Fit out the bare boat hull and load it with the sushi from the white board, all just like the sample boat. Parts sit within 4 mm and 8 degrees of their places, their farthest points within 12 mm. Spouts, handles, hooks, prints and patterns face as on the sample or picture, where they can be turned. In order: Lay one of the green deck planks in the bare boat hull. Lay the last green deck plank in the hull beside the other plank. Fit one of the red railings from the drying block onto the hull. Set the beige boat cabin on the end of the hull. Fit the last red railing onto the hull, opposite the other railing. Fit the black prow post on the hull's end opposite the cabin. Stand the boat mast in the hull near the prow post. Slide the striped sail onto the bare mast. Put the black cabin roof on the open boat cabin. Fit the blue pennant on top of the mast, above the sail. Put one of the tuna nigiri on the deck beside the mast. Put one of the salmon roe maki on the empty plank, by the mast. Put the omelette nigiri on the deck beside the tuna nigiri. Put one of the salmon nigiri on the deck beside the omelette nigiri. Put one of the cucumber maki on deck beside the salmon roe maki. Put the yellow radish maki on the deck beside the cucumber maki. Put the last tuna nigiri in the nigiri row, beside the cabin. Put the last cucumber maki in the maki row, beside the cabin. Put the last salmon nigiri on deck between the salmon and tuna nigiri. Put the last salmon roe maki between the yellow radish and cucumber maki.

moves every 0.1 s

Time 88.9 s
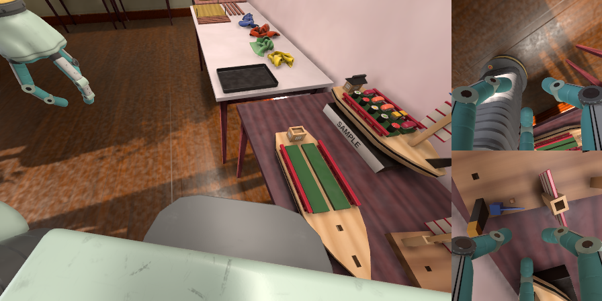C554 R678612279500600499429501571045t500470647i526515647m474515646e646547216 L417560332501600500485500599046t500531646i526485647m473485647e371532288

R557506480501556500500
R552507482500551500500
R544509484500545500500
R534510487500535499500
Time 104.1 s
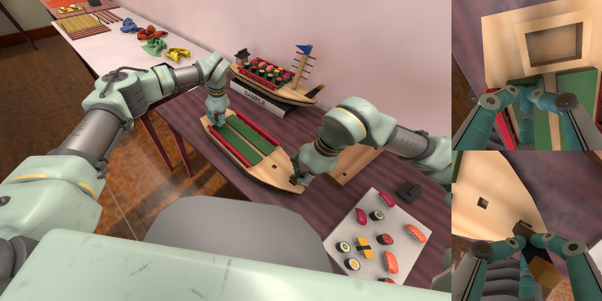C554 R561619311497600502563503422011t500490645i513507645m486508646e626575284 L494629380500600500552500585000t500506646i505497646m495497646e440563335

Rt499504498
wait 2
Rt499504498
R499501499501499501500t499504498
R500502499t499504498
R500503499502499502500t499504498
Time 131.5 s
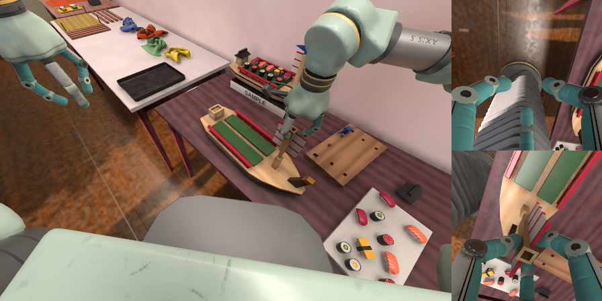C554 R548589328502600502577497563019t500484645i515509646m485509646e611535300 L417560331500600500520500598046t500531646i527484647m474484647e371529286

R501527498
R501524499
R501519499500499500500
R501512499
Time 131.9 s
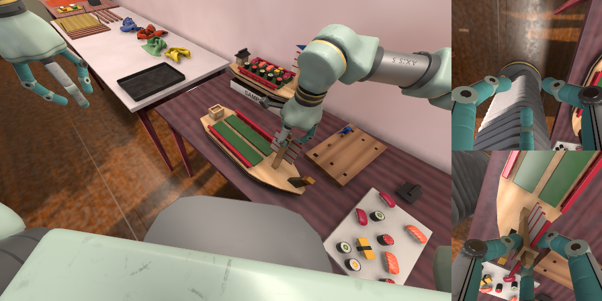C554 R548597328502600502577497564019t500484645i515509646m485509646e612541300 L417560331500600500520500598046t500531646i527484647m474484647e371529286

R500506498t500506498i481495491
hold
hold
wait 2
R501501498t500503499i490498496m510497496
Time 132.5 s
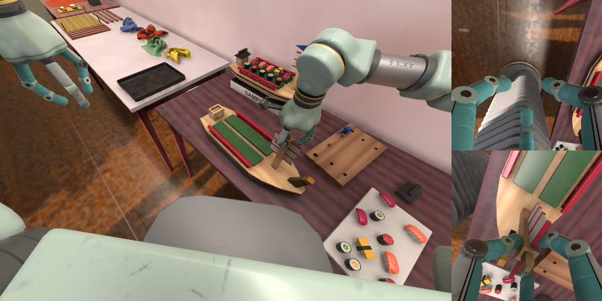C554 R548598328502600502577497564020t500484645i516510646m484510647e612542301 L417560332500600500520500598046t500531646i527484647m474484647e371529287

R501500498t500500499i499500500m501500500
R501499498t500498500i501501500m499501500
R501497498t500497500i502501500m498501500
R501492498t500496501i503502500m497502500
R501485498t500492501i507504500m493504500
R503474498500501500500t500489501i509505500m491505500
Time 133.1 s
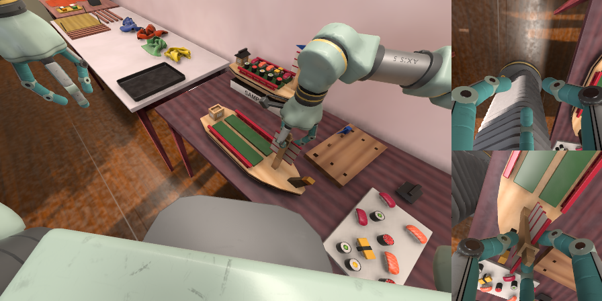C554 R548595328502600502577497564032t500477646i521512647m479513647e612540300 L417560331500600500520500598046t500531646i527484647m474484647e371529286

R506466496500503500500i507504500m493504500
R516467491500507500500m496502500
R528475485500512500500t500498500
R545489477500519500500
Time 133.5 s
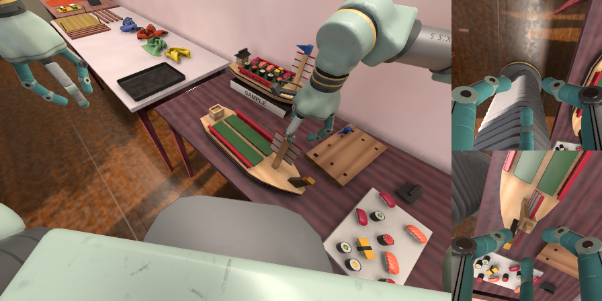C554 R553586325503600502582497557045t500470647i526515647m474515647e615534297 L417560331500600500520500598046t500531646i527484647m474484647e372529286

R558501471500524500500e546512457
R568510467500529501500
R572514466499530501500
R574516468499532501500
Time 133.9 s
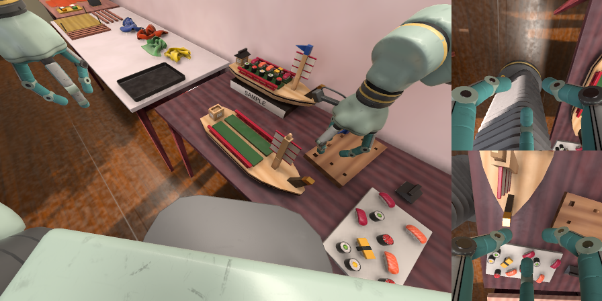C554 R575589315502600501596498529045t500470647i527516647m474515647e630539280 L417560332500600500520500598046t500531646i527484647m474484647e371530287

R575518470499531500500
R575520474500532500500
R576522477500531500500
R576524481500531500500
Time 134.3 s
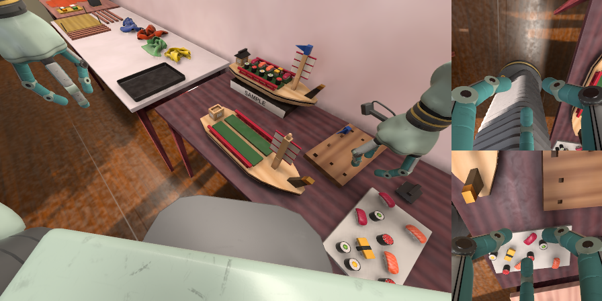C554 R599596307501600500600499493045t500470647i527516647m474515647e643545257 L417560332500600500520500598046t500531646i527484647m474484647e371530287

R576525485500531500500
R576527488500531500500
R576529492500531500500
R576531495500530500500
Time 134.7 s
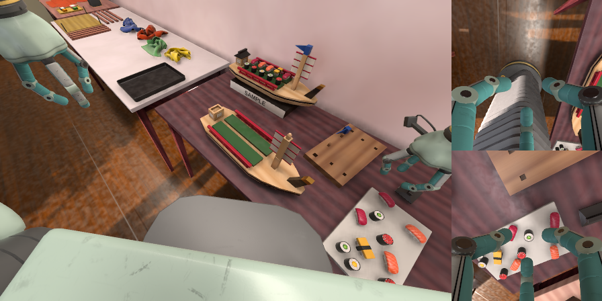C554 R624605304500600499591499459045t500470647i527516647m474515647e647551239 L417560332500600500520500598046t500531646i527484647m474484647e371530287

R575532498501530500500
R574534501501529499500
R573534503501529499500
R571534505501527499500
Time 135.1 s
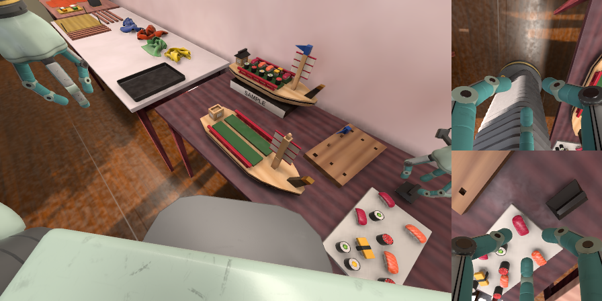C554 R649617304500600499573500431045t500470647i527516647m474515647e647553234 L417560332500600500520500598046t500531646i527484647m474484647e371530287

R566533506501526500500
R556531506501522499500
R543528506501517499500
R529522504500512499500
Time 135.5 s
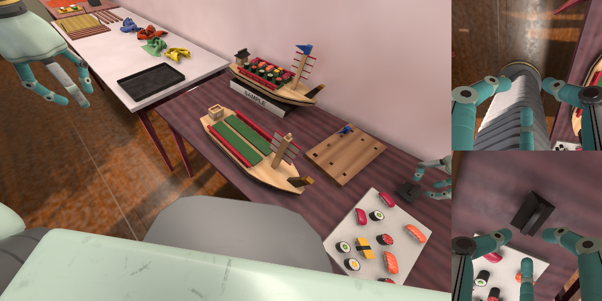C554 R667627306500600500554500416045t500470647i527516647m474515647e647556238 L417560332500600500520500598046t500531646i527484647m474484647e371530287

R517516503
R508508501500504499500
hold
hold
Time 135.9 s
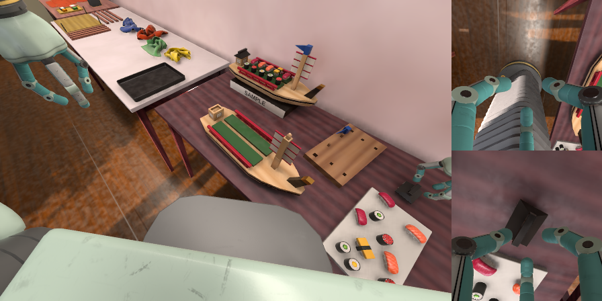C554 R670631307500600500549499413045t500470647i527516647m474515647e646558241 L417560332500600500520500598046t500531646i527484647m474484647e371530287

R499498499501500500500
hold
hold
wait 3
R498498500
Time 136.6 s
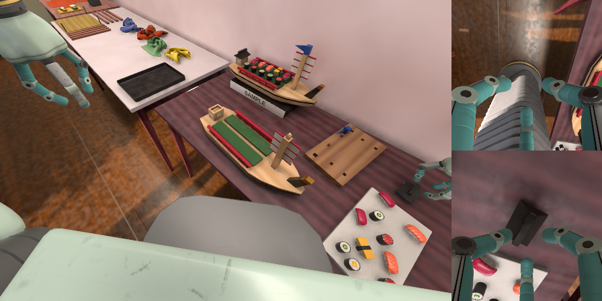C554 R670631307500600500549500413045t500470647i527516647m474515647e646558241 L417560332500600500520500598046t500531646i527484647m474484647e371530287

R497498500
hold
hold
hold
R500504499
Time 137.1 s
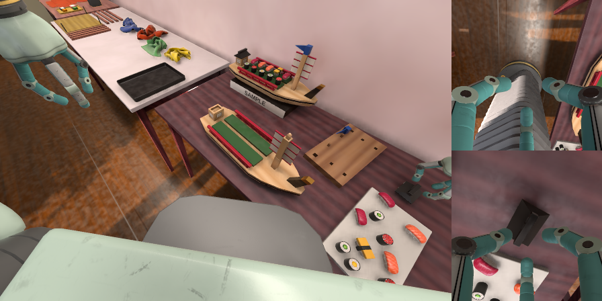C554 R670630307500600500550500413045t500470647i527516647m474515647e646558241 L417560332500600500520500598046t500531646i527484647m474484647e371530287

R500509499
R500516500
R500518500
R500518500500499500500
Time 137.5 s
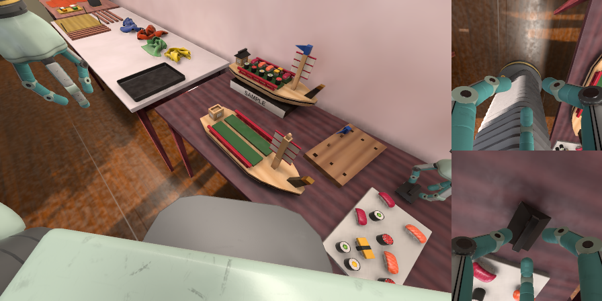C554 R670635307500600500549500413045t500470647i527516647m474515647e646559242 L417560332500600500520500598046t500531646i527484647m474484647e371530287

R500516500
R500510500
R500505499
R499500499
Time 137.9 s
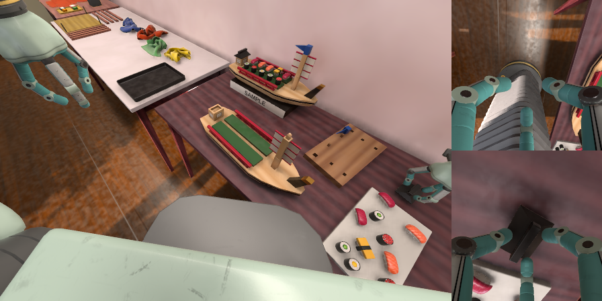C554 R670639307500600500550500414045t500470647i527516647m474515647e646561244 L417560332500600500520500598046t500531646i527484647m474484647e371530287

hold
hold
hold
Rt500506502i494496500m506496500
Rt500511499
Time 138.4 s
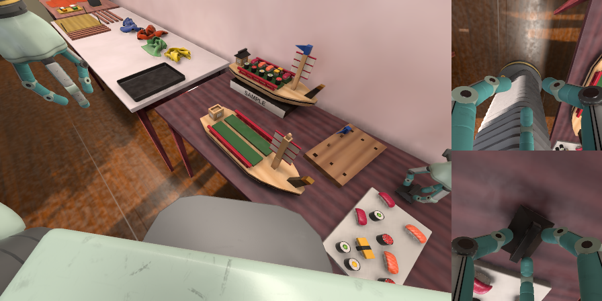C554 R670640307500600500550500414040t500473648i524514647m476514647e646561243 L417560332500600500520500598046t500531646i527484647m474484647e371530287

Rt500512498i494496500
Rt500514496m503498500
Rt500512497
Rt500512497
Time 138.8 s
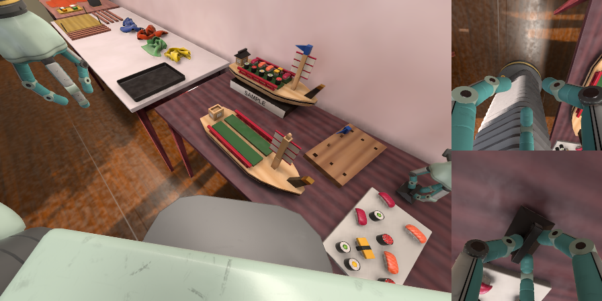C554 R670639307500600500550500414024t500487645i520512647m480512647e646561243 L417560332500600500520500598046t500531646i527484647m474484647e371530287

Rt500511497
Rt500511497i499498500m501497499
Rt500511496i498495499m501495498
Rt500511495i498492498m502492497
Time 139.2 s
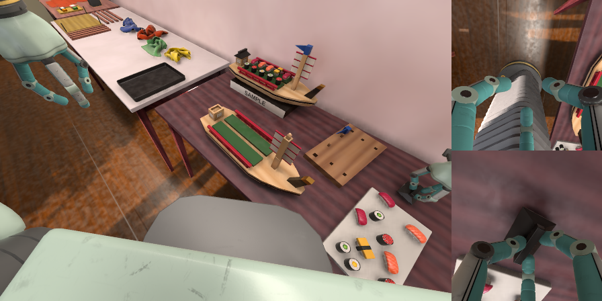C554 R670639307500600500550500414024t500491645i520515647m480515647e646561243 L417560332500600500520500598046t500531646i527484647m474484647e371530287

Ri498489497m502489497
Ri496488496m504488496
hold
hold
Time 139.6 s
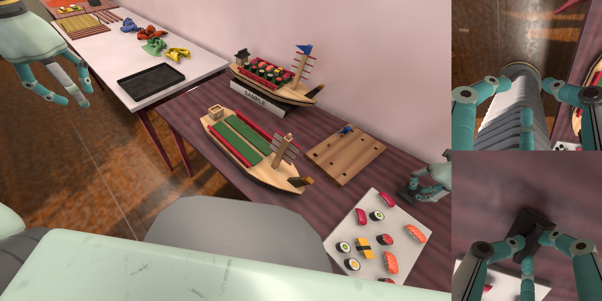C554 R670639307500600500550500414023t500490646i520513647m480513646e646561243 L417560332500600500520500598046t500531646i527484647m474484647e371530287

R498492500
R495483501500501500500
R487468505500502500500
R477456509500503500500
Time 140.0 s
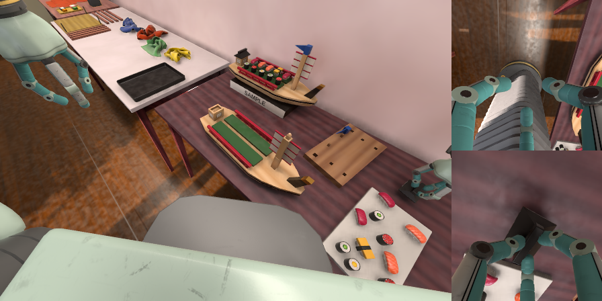C554 R669636308500600500550500413023t500490646i520513647m480513646e646559243 L417560332500600500520500598046t500531646i527484647m474484647e371530287

R462446516500504500500
R451441520500505500500e499482509 Le501501502
R445442524500506500500
R444446524499507500500
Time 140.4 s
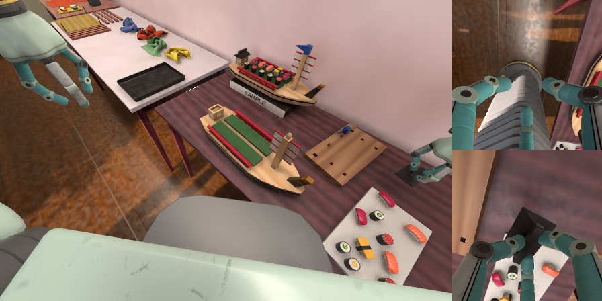C554 R653616315500600500544500410023t500490646i520513647m480513646e646554244 L417560332500600500520500598046t500531646i527484647m474484647e371530287

R449456522499506500500
R457465518500505500500
R469476513500504500500
R478483508
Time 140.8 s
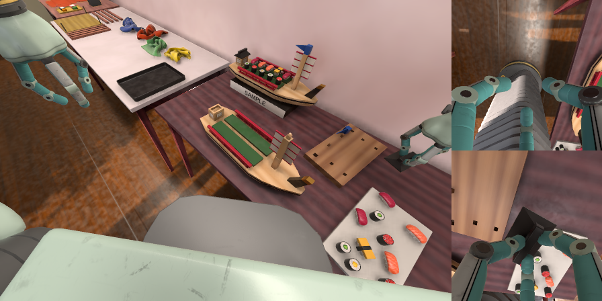C554 R640605321500600500539500408023t500490646i520513647m480513646e645550250 L417560332500600500520500598046t500531646i527484647m474484647e371530287

R488490504
hold
hold
hold
B500500501
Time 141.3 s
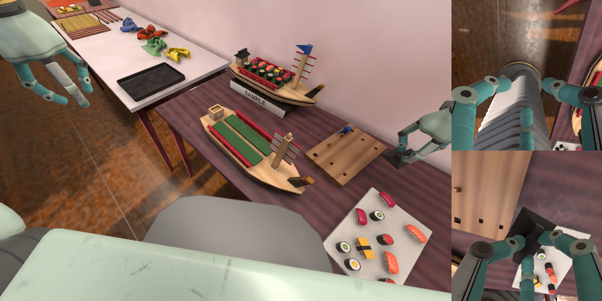C554 R637603322500600500538500408023t500490646i520513647m480513646e644549252 L417560332500600500520500598046t500531646i527484647m474484647e371530287

B503502510
B507506527
B511510545
B514512558
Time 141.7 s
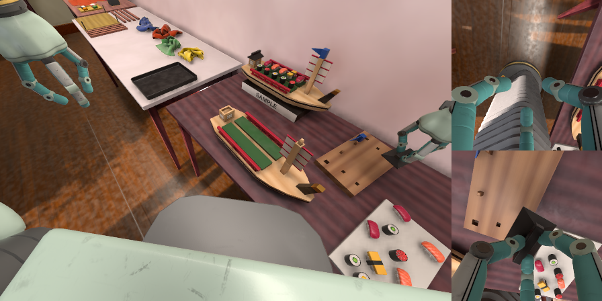C554 R637604322500600500538500408023t500490646i520513647m480513646e644549249 L417559332500600500520500598046t500531646i527484647m474484647e372530290

B516513564
B516513563
B514512554
B510508539
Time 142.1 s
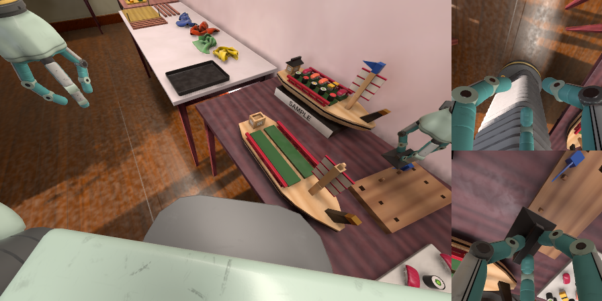C554 R638603321500600499538499408023t500490646i520513647m480513646e646549248 L417560331500600499520500598046t500531646i527484647m474484647e373530287

B505504521
B504501513
B508499522
B515498541
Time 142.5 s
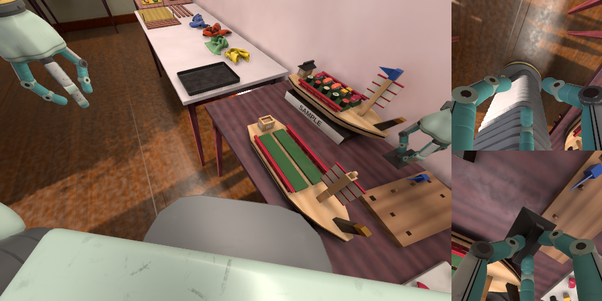C554 R638603322500600500538500408023t500490646i520513647m480513646e644550250 L417559332500600500520500598046t500531646i527484647m473484647e371530290

B521498557
B525499565
B525499565
B522499557
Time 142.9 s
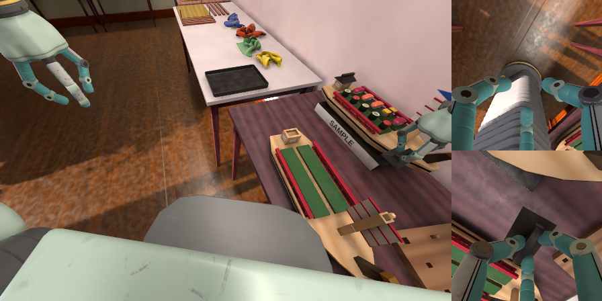C554 R637604322500600499538499408023t500490646i520513647m480513646e644549247 L417560332500600499520501598046t500531646i527484647m474484647e372529288

B516499543
B509499524
hold
hold
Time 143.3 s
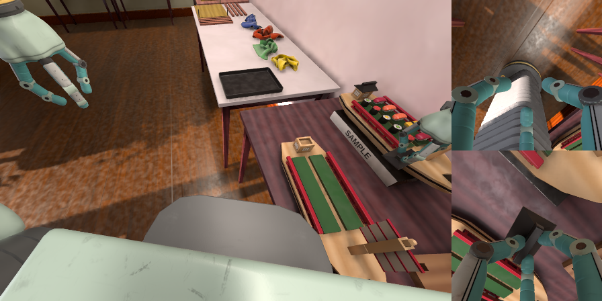C554 R637603321500600500538499408023t500490646i520513647m480513646e645549251 L417560331500600500520500598046t500531646i527484647m474484647e371530286

hold
hold
hold
hold
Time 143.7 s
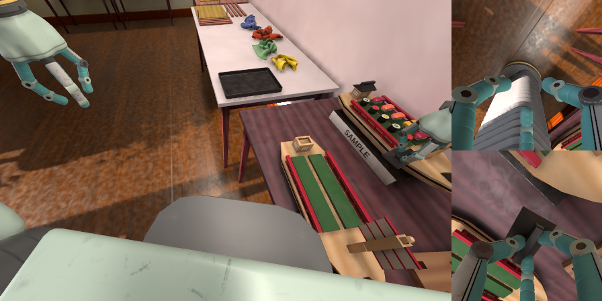C554 R638603322500600500538500408023t500490646i520513647m480513646e644549252 L417560332500600500520500598046t500531646i527484647m474484647e371530287

hold
hold
R499498498
R495498501
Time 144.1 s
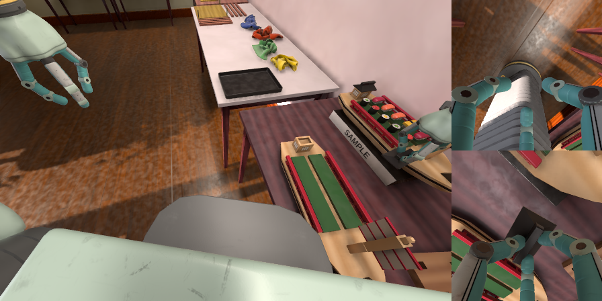C554 R637603322500600500538500408023t500490646i520513647m480513646e644549252 L417560332500600500520500598046t500531646i527484647m474484647e371530287

R488497505500501500500
R475495511500503500500
R463493516500505500500
R449493523500506499500
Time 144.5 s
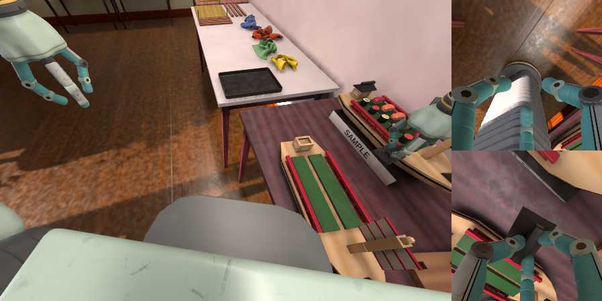C554 R629602326500600500535500406023t500490646i520513647m480513646e643549256 L417560332500600500520500598046t500531646i527484647m474484647e371530287

R438493527500507499500
R431496531500508499500
R428499532500509500500
R428504532500509500500
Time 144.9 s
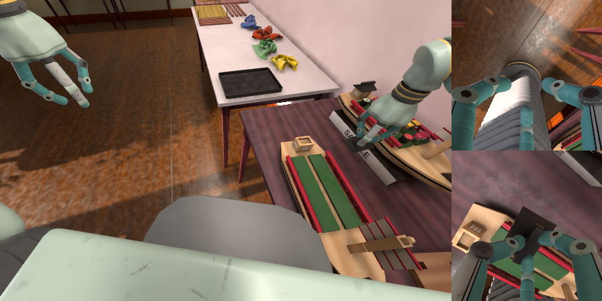C554 R608601336501600499526499404023t500490646i520513647m480513646e638549270 L417560332500600500520500598046t500531646i527484647m474484647e371530287

R429508531500508500500 L500499499
R434512529500508500500
R441514526501507500500
R452516521501506500500
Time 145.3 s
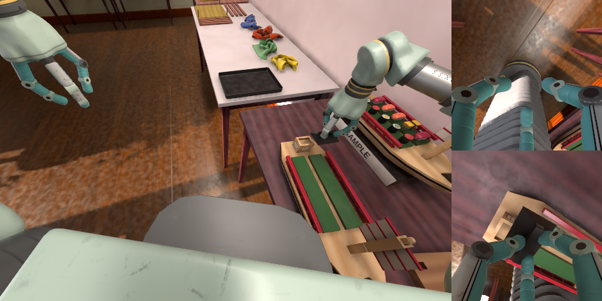C554 R586606346502600499518499402023t500490646i520513647m480513646e627552287 L417560332500600500520500598046t500531646i527484647m474484647e371530287

R463516515501504500500
R475514510500503500500
R485511506
R493506503
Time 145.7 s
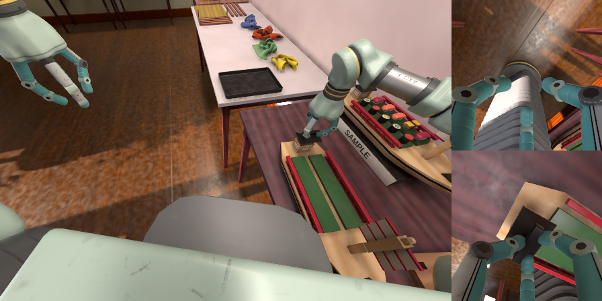C554 R578610349502600499514499401023t500490646i520513647m480513646e620555294 L417560332500600500520500598046t500531646i527484647m474484647e371530287

hold
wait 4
R501499498
R502499498
hold
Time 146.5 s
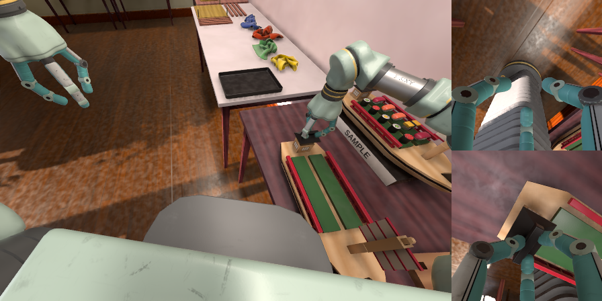C554 R578611350502600499514499401023t500490646i520513647m480513646e620556294 L417560332500600500520500598046t500531646i527484647m474484647e371530287

hold
hold
R501499499
R501501499
R500502499500500499500
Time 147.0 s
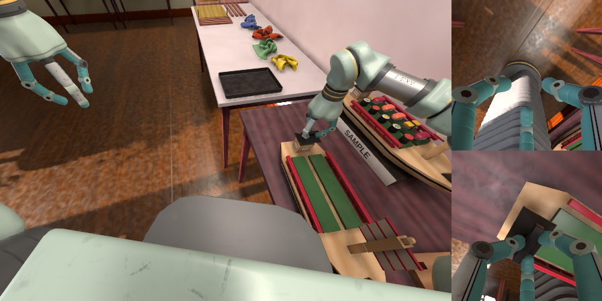C554 R578611350502600499514499401023t500490646i520513647m480513646e620556294 L417560332500600500520500598046t500531646i527484647m474484647e371530287

R500504499
R500504500
R500505499
R500505499
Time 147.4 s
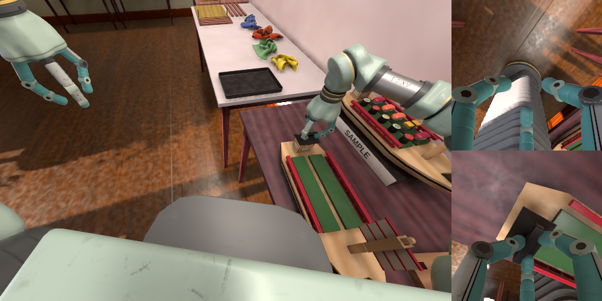C554 R578613350503600499514498401023t500490646i520513647m480513646e620556295 L417560332500600500520500598046t500531646i527484647m474484647e371530287

R500505499
R501505499501500500500
R501505499
R501505499
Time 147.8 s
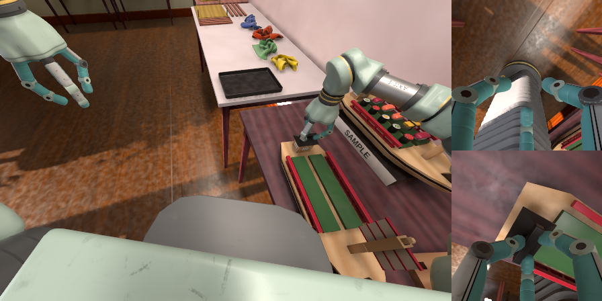C554 R578615350503600499514499401023t500490646i520513647m480513646e620558295 L417560332500600500520500598046t500531646i527484647m474484647e371530287

R501506499
R501507499
R501507499
R501499499i500498500
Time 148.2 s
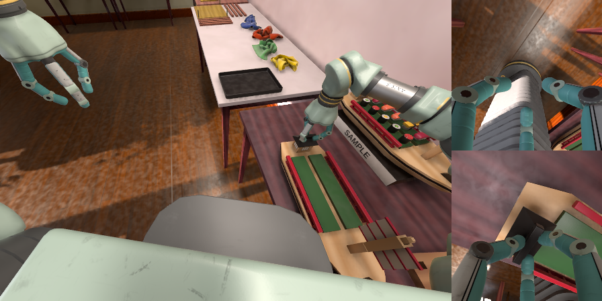C554 R578616350503600500514499401023t500489646i520513647m480513646e620559295 L417560332500600500520500598046t500531646i527484647m474484647e371530287

Ri500497500m502493498
hold
hold
Rm503492498
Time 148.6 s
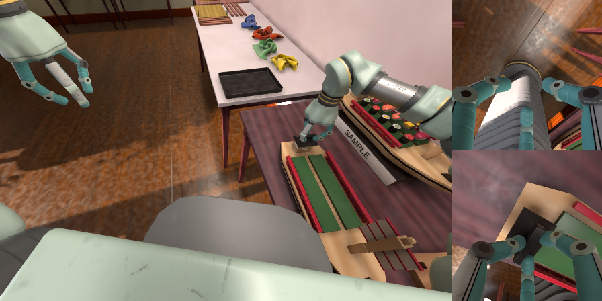C554 R578616350503600499514499401023t500490646i520514647m480514646e620558294 L417560332500600500520500598046t500531646i527484647m474484647e371530287

Ri499495499
Rt500508496i499496500m503495499
Rt500503499i500499500m501498500
R500498498t500499500i501500500m499500500
R501497498t500498500i502501500m498501500
R501496497t500497500i503501500m497501500
R502491496t500496500i504502500m496502500
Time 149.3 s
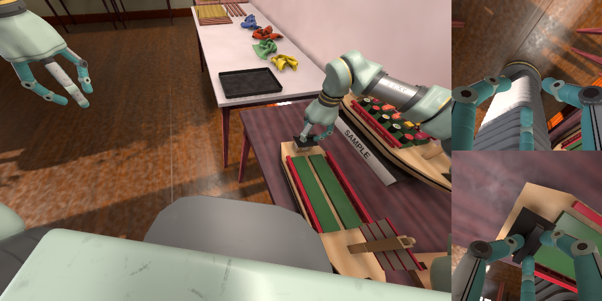C554 R578616350503600500514499401027t500488646i521515647m479515646e620558294 L417560332500600500520500598046t500531646i527484647m474484647e371530287

R503486495500501500500t500486500i505501500m494502500
R511479489t500485499i502499499m496501500
R521475481500502500500t500490500i499497499m499499500
R536478469500503500500t500497500m502497500
